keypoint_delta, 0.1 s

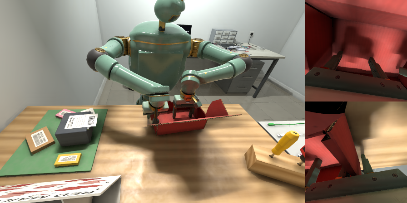R 24 472 522, -8 91 41, -98 2 -21, 30. L 183 483 544, 0 100 -2, -99 0 -15, 79. Base. Camera 498, 3 59 81, 100 -5 0

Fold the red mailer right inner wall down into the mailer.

R500491496499499501499499501 L500511498497502502506500503 B500500500
